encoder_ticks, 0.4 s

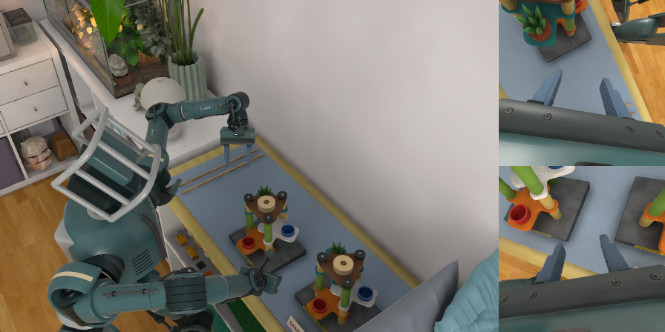R joints 118 3 -139 103 -101 -4 37, 436 105 126, 15 69 -71, 98 -22 0, 53. L joints 108 111 -87 115 -63 103 -71, 256 441 246, 7 -40 -91, -99 -13 -1, 59. Torso joints 321. Base. Camera 654 -850 1480, -20 71 -68, 97 24 -3
3393,2087,461,3222,894,2007,2465,53,3272,3310,1063,3357,1329,3225,1240,59,321,0,0,2048

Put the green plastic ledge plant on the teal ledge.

3392,2087,462,3222,894,2008,2464,53,3270,3326,1070,3360,1331,3236,1231,59,321,0,0,2048
